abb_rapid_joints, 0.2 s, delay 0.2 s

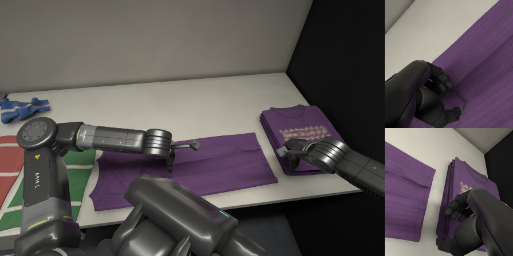R joints -19 119 29 120 80 -48 53, 495 -308 907, -1 0 -100, 100 5 -1, 42, tips 15 18 124, 21 75 125, 4 75 125, -13 76 121, -28 78 109. L joints 110 36 -91 124 73 -94 99, 437 100 881, -17 -4 -98, -96 -21 17, 37, tips 15 -21 124, 21 -73 126, 4 -73 125, -12 -73 122, -27 -75 109. Torso joints 173. Base. Camera 55 -45 1525, 66 11 -75, 16 -99 0
T_ROB_R: MoveAbsJ [-19.5,118.5,28.8,119.7,80.0,-48.4,52.8], vmax, fine, tool0;
T_ROB_R: g_MoveTo 42.2;
T_ROB_R: Set_thumb [15.4,18.2,124.1];
T_ROB_R: Set_index [21.1,75.5,125.3];
T_ROB_R: Set_middle [3.9,75.3,125.4];
T_ROB_R: Set_ring [-12.6,75.7,121.2];
T_ROB_R: Set_little [-28.0,77.8,108.9];
T_ROB_L: MoveAbsJ [110.3,36.3,-90.9,124.1,72.8,-94.3,99.3], vmax, fine, tool0;
T_ROB_L: g_MoveTo 37.4;
T_ROB_L: Set_thumb [15.2,-20.6,124.1];
T_ROB_L: Set_index [20.9,-72.8,125.6];
T_ROB_L: Set_middle [4.3,-73.1,125.2];
T_ROB_L: Set_ring [-12.3,-73.0,121.6];
T_ROB_L: Set_little [-27.2,-75.1,108.9];
Set_torso [172.8];
Set_base [0.0,0.0,0.0];

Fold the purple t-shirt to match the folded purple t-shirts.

T_ROB_R: g_MoveTo 42.4;
T_ROB_R: Set_thumb [15.3,18.3,124.1];
T_ROB_R: Set_index [21.1,76.3,125.1];
T_ROB_R: Set_little [-27.9,77.8,108.9];
T_ROB_L: MoveAbsJ [110.3,36.4,-90.9,124.1,72.8,-94.3,99.2], vmax, fine, tool0;
T_ROB_L: g_MoveTo 37.6;
T_ROB_L: Set_thumb [15.3,-20.2,124.4];
T_ROB_L: Set_index [21.0,-73.0,124.8];
T_ROB_L: Set_middle [3.9,-73.8,124.8];
T_ROB_L: Set_ring [-12.1,-73.0,121.6];
T_ROB_L: Set_little [-27.1,-75.2,108.9];
Set_base [7.8,20.7,-12.8];
